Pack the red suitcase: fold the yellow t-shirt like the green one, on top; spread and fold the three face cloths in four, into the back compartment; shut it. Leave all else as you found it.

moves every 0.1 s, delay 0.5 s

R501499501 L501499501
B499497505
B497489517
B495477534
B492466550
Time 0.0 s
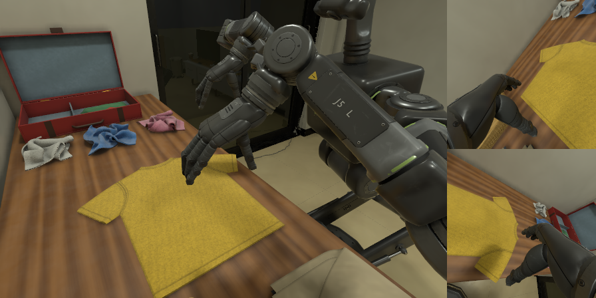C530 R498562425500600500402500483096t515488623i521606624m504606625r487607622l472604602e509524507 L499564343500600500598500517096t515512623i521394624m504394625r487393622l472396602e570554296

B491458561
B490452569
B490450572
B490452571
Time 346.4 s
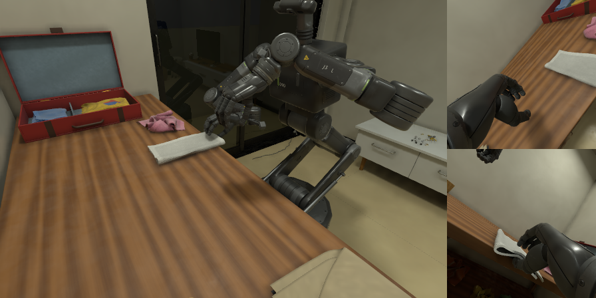C530 R489611469432559456451419468026t515525625i521566626m504568625r488569621l472572609e490606564 L507569407490600498597510520034t515478624i521429626m504429625r487428622l472426609e605550388

R501500502t500506500i500492499m500495500r500495500l501494500
R501501502t500506500i500492498m500495500r500495500l500494500
R501500501t500508499m500495500r500495500l500494500
Rt500504499i500496499m500494500r500495500l500494500
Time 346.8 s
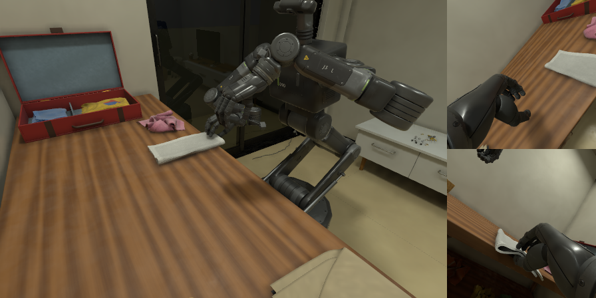C530 R490612469432558456451419468015t515530625i521559626m504563625r488563622l472567609e490606564 L507569407490600498597510520034t515478624i521429626m504429625r487428622l472426609e605550388

Rm500494499r500495500l500494500
Rm500493499r500495500l500494500
Rt500509498i499495499m500498499r500495500
Rt500515496i499492497m500498498
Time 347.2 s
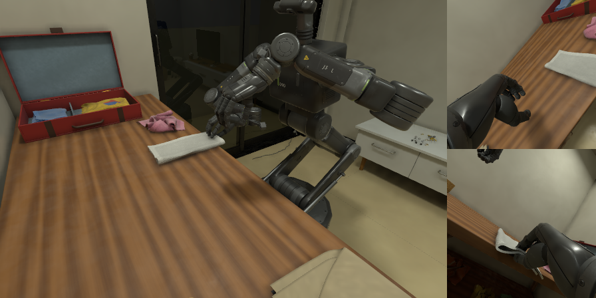C530 R490612469432558456451419468006t515534625i521553626m504557626r488557622l473559610e491606564 L507569407490600498597510520034t515478624i521429626m504429625r487428622l472426609e605550388

Rt501521494i499490496m500497497
Rt501521493i499488496m500495497
hold
hold
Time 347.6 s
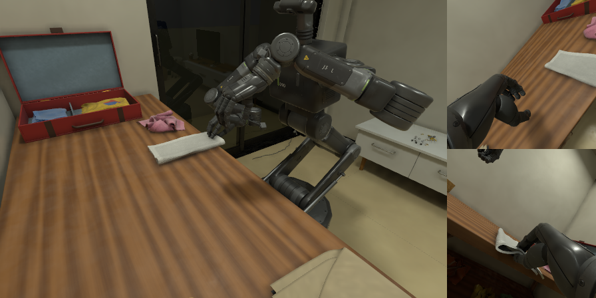C530 R490612469432558456451419468004t515533626i522552626m504552626r487551622l472551610e491607564 L507569407490600498597510520034t515478624i521429626m504429625r487428622l472426609e605550388

R500493501501500498500
R498485500504501494500e494492494
R496477498506501490500e491488489
R495473497508500487500e489486486
R494474497509500486500e490487486
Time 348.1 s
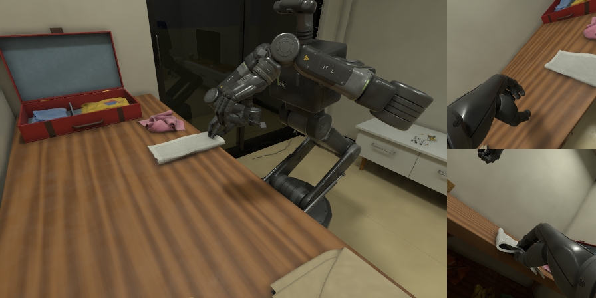C530 R490612469432558456451419468002t516536625i522553626m504553626r487547622l472549610e491607564 L507569407490600498597510520034t515478624i521429626m504429625r487428622l472426609e605550388

R493477497509500486500e491487485
R493479496509500486500
R492482496509500486500
R491484495509500486500
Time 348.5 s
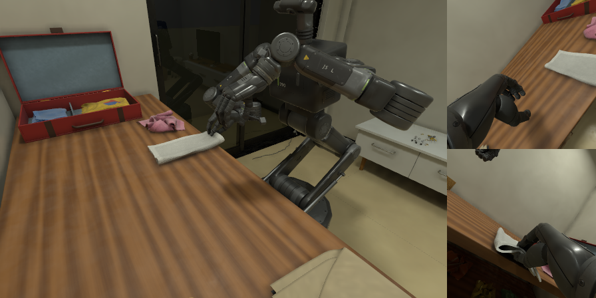C530 R489608469436565460445424465002t516536626i523552626m504553626r488547622l472549610e489604562 L507569407490599498597510520034t515478624i521429626m504429625r487428622l472426609e605550388

R491486495509500486500
R491489495509500485500
R490490495509500485500e495486485
R490491495509500486500
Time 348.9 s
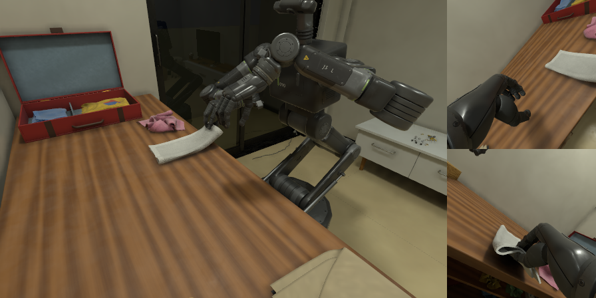C530 R487600467450581468432441457002t516536626i523552626m504552626r488547622l472549610e485599556 L507569407490600498597510520034t515478624i521429626m504429625r487428622l472426609e605550388

R489491495509500486500
R490493494509500486500
R490494494508500486500
R491496495507500489500e497488489
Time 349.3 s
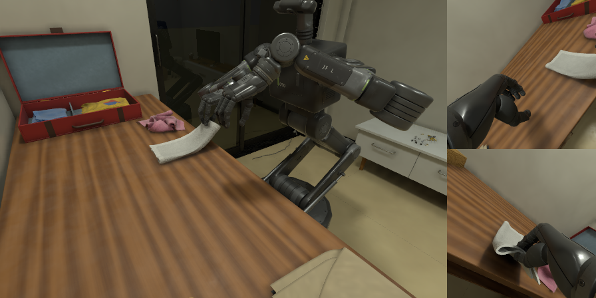C530 R484595465467592479422461451002t516535626i523552626m504552626r488547622l472549610e484595549 L507569407490600498597510520034t515478624i521429626m504429625r487428622l472426609e605550388

R493497497505500492500e496488494
Re497491498
hold
R500499502500500500500
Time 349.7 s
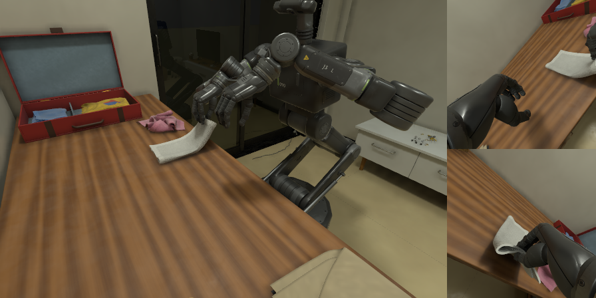C530 R481592463486599491417483447001t516536626i523552626m504552626r488547622l472549610e482590543 L507569407490600498597510520034t515478624i521429626m504429625r487428622l472426609e605550388

hold
R500499501
hold
B505500500
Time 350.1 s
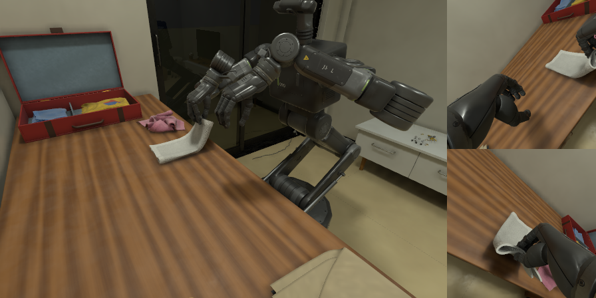C530 R478592462498600499416497446001t516536626i523552626m504552626r488547622l472549610e481585540 L507569407490600498597510520034t515478624i521429626m504429625r487428622l472426609e605550388

B517500500
B531500501
R497502499500500499500 B544500501
B549500502
